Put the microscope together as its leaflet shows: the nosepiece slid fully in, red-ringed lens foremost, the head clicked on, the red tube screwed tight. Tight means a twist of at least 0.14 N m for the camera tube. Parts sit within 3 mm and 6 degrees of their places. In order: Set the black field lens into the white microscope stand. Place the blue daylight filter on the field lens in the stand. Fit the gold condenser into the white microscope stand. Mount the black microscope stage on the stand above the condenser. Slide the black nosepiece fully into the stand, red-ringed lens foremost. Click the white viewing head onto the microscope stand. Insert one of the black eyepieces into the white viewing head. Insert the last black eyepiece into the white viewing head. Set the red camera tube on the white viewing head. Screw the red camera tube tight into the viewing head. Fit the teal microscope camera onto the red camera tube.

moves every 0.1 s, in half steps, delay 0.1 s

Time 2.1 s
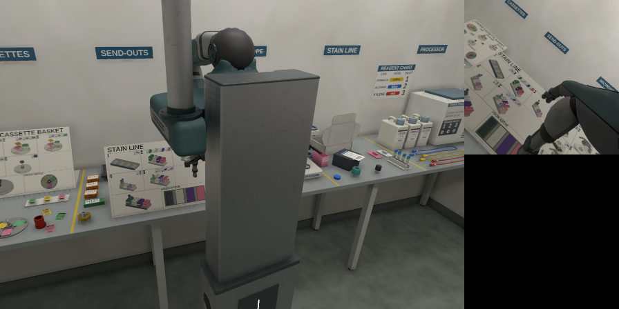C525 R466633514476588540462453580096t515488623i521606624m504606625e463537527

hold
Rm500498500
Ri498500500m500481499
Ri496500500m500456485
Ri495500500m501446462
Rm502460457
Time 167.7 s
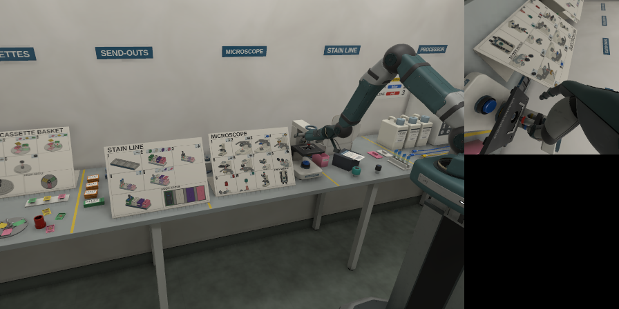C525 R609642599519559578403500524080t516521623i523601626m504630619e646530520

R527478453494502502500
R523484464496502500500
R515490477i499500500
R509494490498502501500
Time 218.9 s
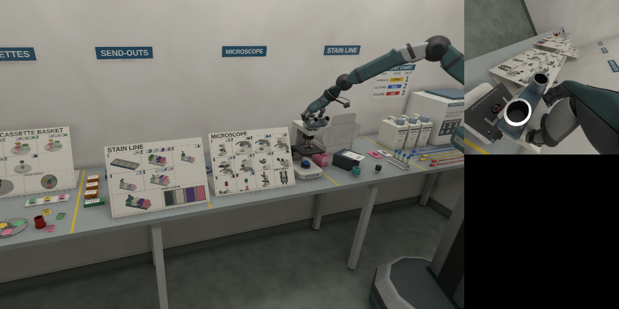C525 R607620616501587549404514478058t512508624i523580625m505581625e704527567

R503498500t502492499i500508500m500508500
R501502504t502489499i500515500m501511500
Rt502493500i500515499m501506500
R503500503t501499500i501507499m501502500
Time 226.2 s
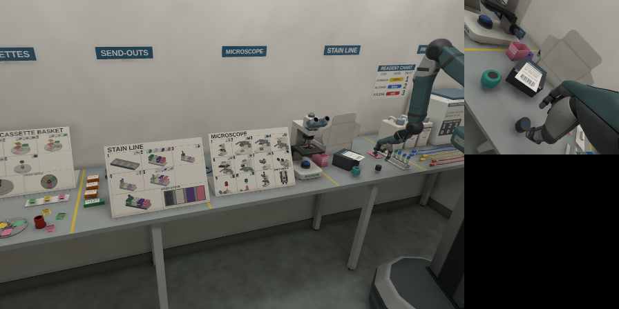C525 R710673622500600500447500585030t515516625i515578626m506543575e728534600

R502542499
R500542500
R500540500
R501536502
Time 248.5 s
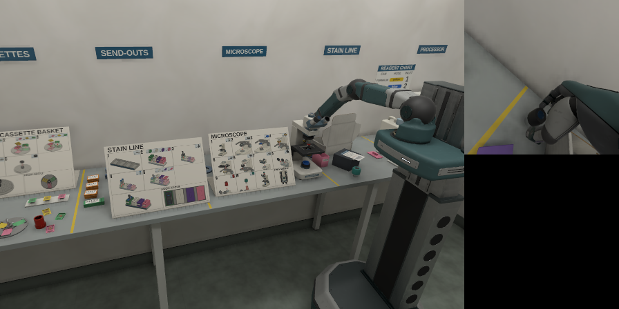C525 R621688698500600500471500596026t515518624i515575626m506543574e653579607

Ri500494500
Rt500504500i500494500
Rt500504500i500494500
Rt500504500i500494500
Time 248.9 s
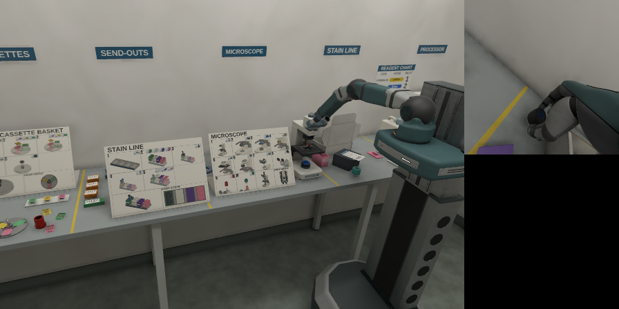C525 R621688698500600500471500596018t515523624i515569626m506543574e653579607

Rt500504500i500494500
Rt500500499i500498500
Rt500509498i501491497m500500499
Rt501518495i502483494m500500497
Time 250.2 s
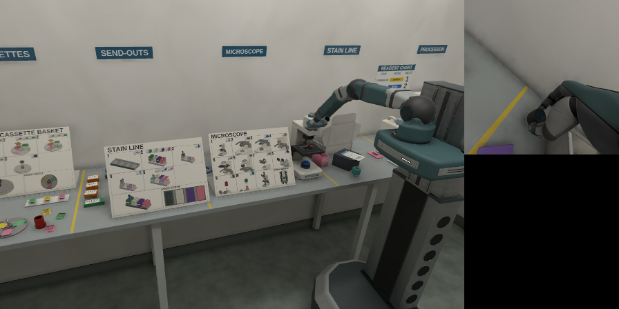C525 R621688698500600500471500596014t515525624i516565625m506544566e653578607

R500452500
R499442498
R497438495499496498500m500501498
R496436487500492496500
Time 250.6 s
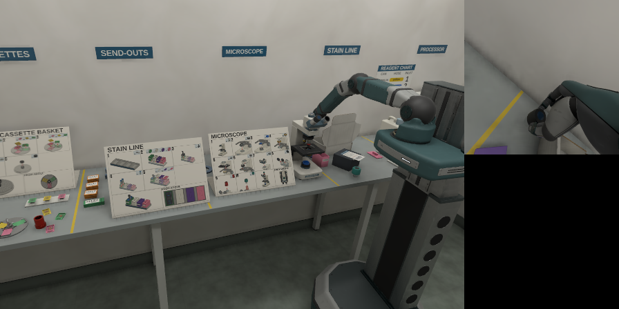C525 R621678698500600500470500595014t515525624i516565625m506544564e653567606

R494434474500486491500
R490432462499478485500
R488434453499470480500
R488436448499468480500
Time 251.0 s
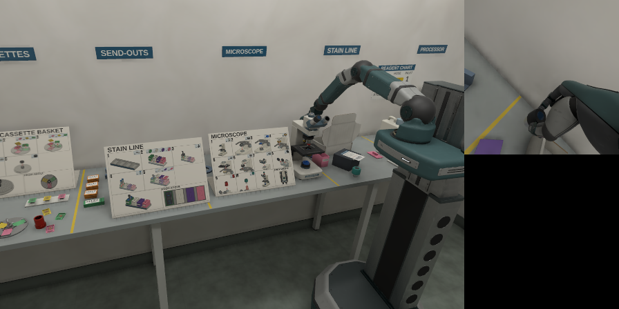C525 R620663691508600501458503591014t515525624i516565625m506545562e652551601

R488436448499468480500
R489438450500468482500
R489442450500468482500
R490444449500468482500
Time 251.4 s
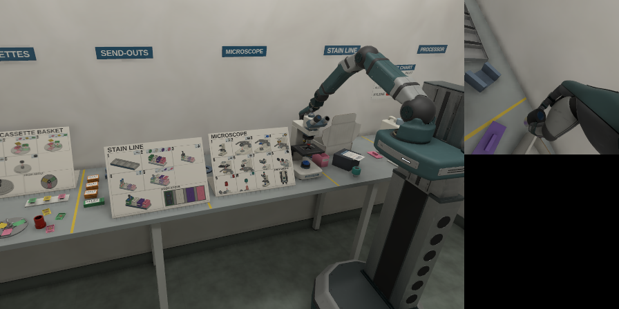C525 R617649679523597506436510576014t515525624i516565625m506545562e651536594

R491446451500468482500
R491450451500468482500
R491452451498466483500
R494452452498468483500
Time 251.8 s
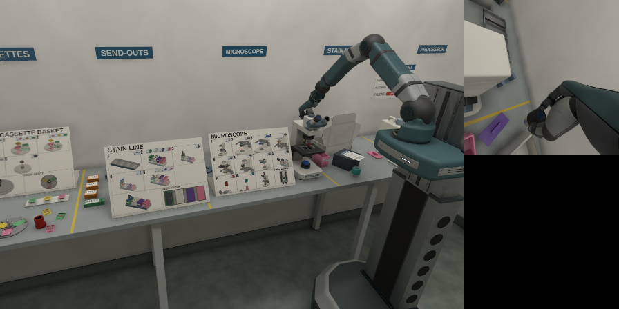C525 R616639670532594513423518562014t515525624i516565625m506545562e651525586

R495454453500468482500
R497458453501466484500
R497460453501466484500
R497460453499468485500
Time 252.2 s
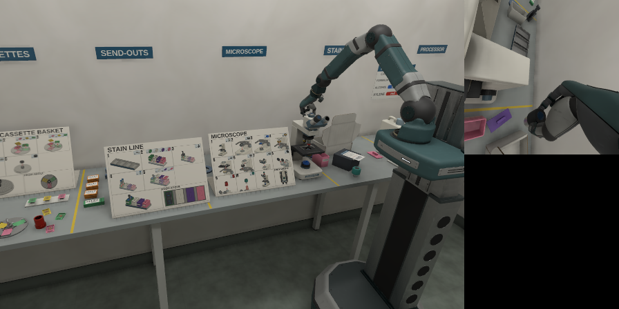C525 R616629660539589523413528541014t515525624i516565625m506545562e652516577

R497462454499468485500
R500466455501466484500
R500468455501466484500
R500468455500468487500
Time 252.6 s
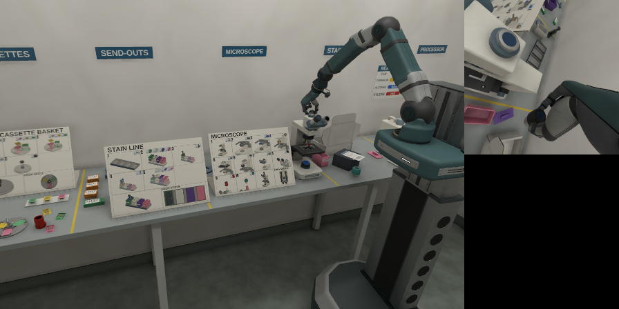C525 R616621651542584534409538519014t515525624i516565625m506545562e654510569

R500470455500468487500
R501472457500466487500
R501472457502466486500
R503474456500466487500
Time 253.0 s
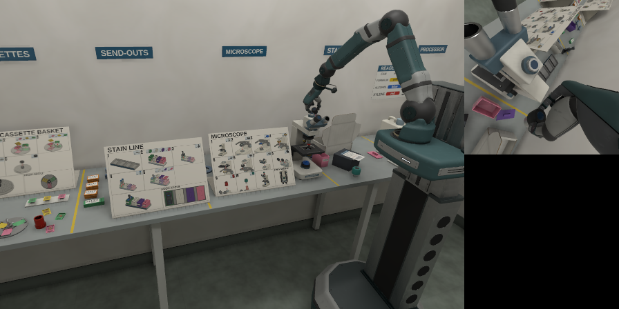C525 R616614642541579545412547497014t515525624i516565625m506545562e656504561

R504482467499474489500
R502492486500488496500
hold
hold
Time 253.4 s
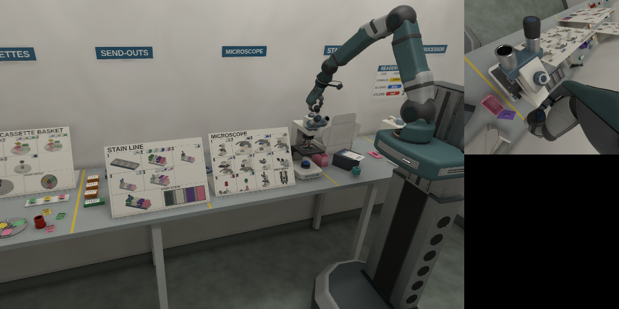C525 R616611636538577552416552484014t515525624i516565625m506545562e657502557

Rt504524493i503479493
R500498496499498498500
R502490481499486494500
R504482467502472490500
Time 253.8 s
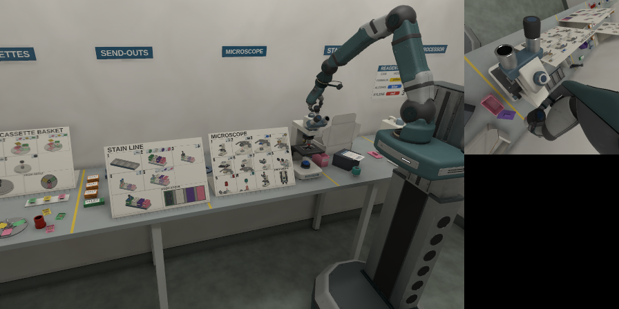C525 R616611635537576553418554480014t517526624i516566626m506545562e658502556

R506480459503466487500
R508482458501466488500
R507484461501466488500
R506484459500464487500
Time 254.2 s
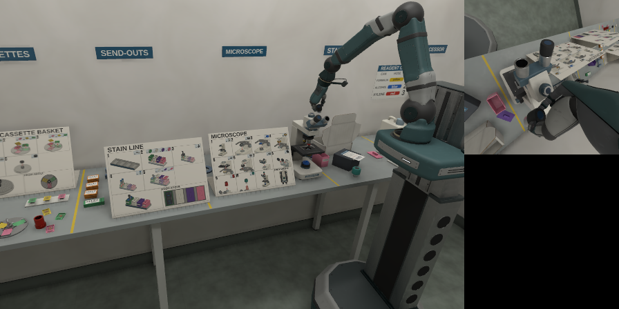C525 R617607627529572563431561461014t517526624i516566626m506545562e661499549

R506484459500464487500
R509484460501466488500
R509484460501466488500
R509486460499466489500
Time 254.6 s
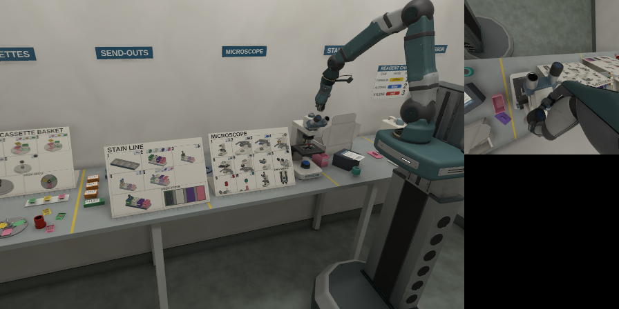C525 R618603619519570569446566447014t517526624i516566626m506545562e665496541

R509488460499466489500
R512490461500466491500
R512490461500464491500
R512490461499464489500
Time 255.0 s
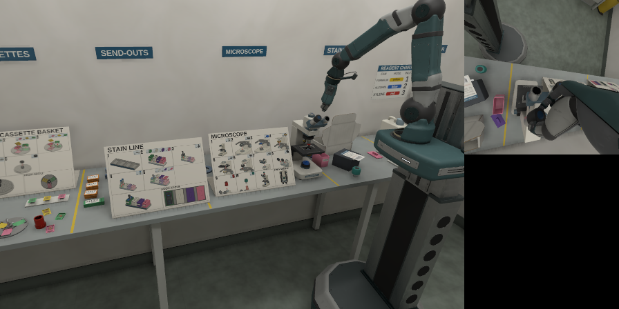C525 R620601611505569572467569436014t517526624i516566626m506545562e670494534

R512494461499464489500
R512496461500466491500t501522493i503477492
R514500460500466491500
R514506460500466491500
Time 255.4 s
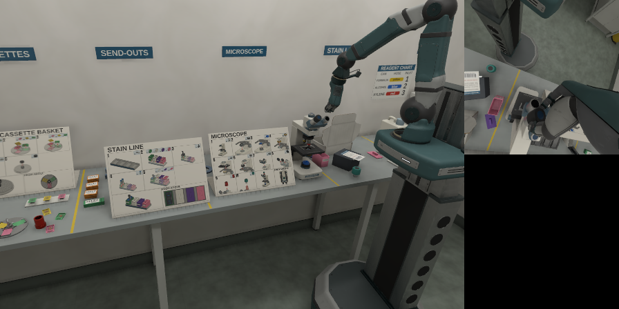C525 R622600601489569571493571430014t516526624i516566626m506545562e675494528

R511512463498468492500
R509516469499472494500
R507518474500480496500
R505518482498486496500
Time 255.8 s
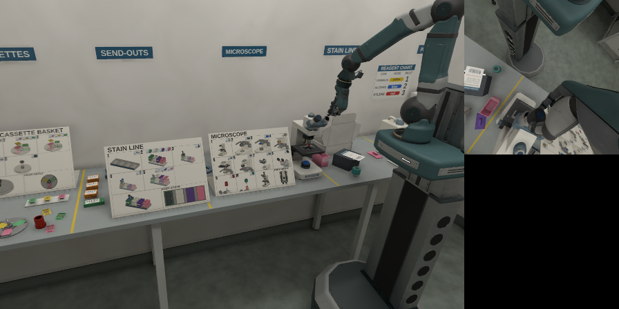C525 R624603594479570568509571430014t516526624i516566626m506545562e678494525

R502510490
hold
R500500500
hold
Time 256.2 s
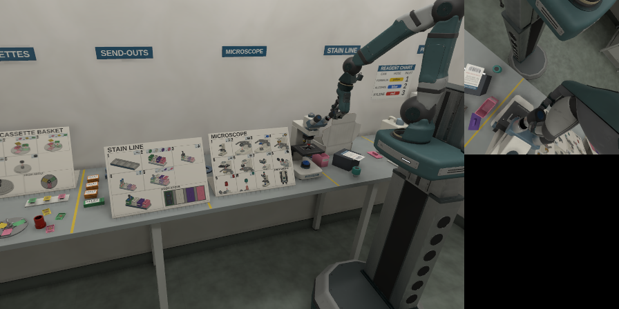C525 R624604593477571567514570430014t516526624i516566626m506545562e677494525

hold
hold
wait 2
R499502503500498500500
R499506507
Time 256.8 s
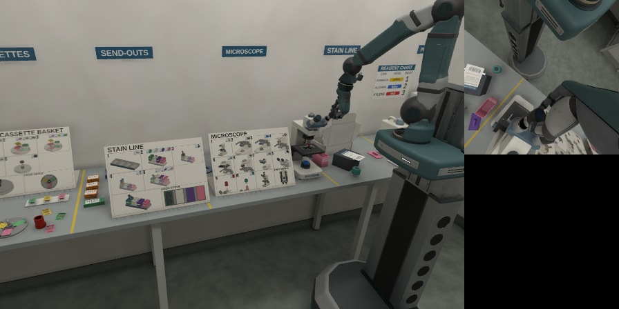C525 R624604593477571567514570430014t516526624i516566626m506545562e677494526

R498508510500498500500
R498506510500498500500
R497506508499498498500
R499506507499498498500
